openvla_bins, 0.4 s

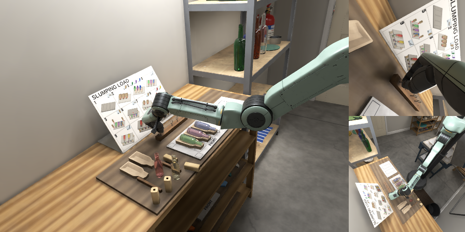R -70 65 1173, 36 54 76, -80 -23 55, 0, tips 20 48 148, 23 60 150, 8 52 80, -14 49 72. Base. Camera 697, -10 -86 -50

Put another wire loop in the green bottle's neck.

129 112 116 125 131 134 0 128 128 128 128 128 128 128 129 127 128 129 127 128 128 128
